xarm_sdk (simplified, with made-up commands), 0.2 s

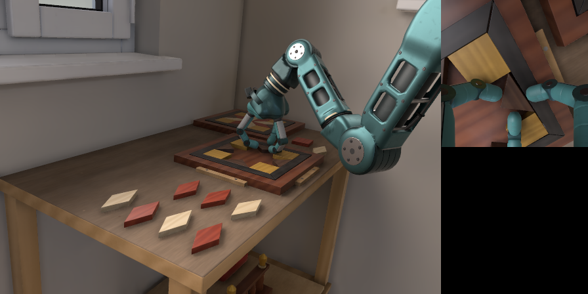R 472 38 17, 9 -13 -99, -51 -86 7, 36, tips 0 -27 136, 22 13 136, -23 13 136. Base. Camera -275 598 308, 83 -47 -30, -47 -88 8
arm.set_servo_cartesian([472.5, 37.8, 17.5, 175.9, -8.3, -29.9])
arm.set_gripper_position(205)
arm.move_thumb(0.0, -26.5, 136.2)
arm.move_index(22.3, 12.8, 136.5)
arm.move_middle(-22.6, 13.1, 136.2)
base.move(0.0, 0.0, 0.0)

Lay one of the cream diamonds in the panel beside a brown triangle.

arm.set_servo_cartesian([474.4, 32.3, 17.4, 175.9, -8.3, -29.9])
arm.set_gripper_position(203)
arm.move_thumb(0.0, -26.7, 136.3)
arm.move_index(21.7, 12.5, 136.4)
arm.move_middle(-22.2, 12.3, 136.2)
